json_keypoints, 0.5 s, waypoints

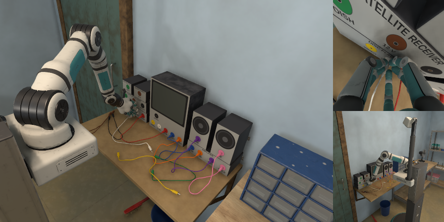R 652 305 59, 71 1 -71, -20 -96 -22, 17, tips 0 -16 147, 15 -5 146, 9 13 146, -9 14 147, -16 -6 147. Base. Camera -96 -623 853, 63 55 -55, 69 -72 7
{"arm": {"points": [567.4, 304.0, 144.0, 655.8, 322.8, 63.0, 648.4, 287.8, 55.1], "thumb": [0.0, -16.1, 146.8], "index": [14.7, -4.8, 146.2], "middle": [9.3, 12.7, 146.5], "ring": [-9.3, 14.2, 147.2], "little": [-16.1, -5.8, 147.2]}, "base": [0.0, 0.0, 0.000]}

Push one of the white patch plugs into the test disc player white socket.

{"arm": {"points": [567.8, 304.2, 143.7, 656.0, 321.7, 62.4, 649.2, 289.3, 55.1], "index": [15.1, -4.8, 146.4], "middle": [9.1, 12.5, 147.2], "ring": [-12.4, -5.7, 138.2], "little": [-8.1, 12.4, 139.1]}, "base": [0.2, 0.0, 0.000]}
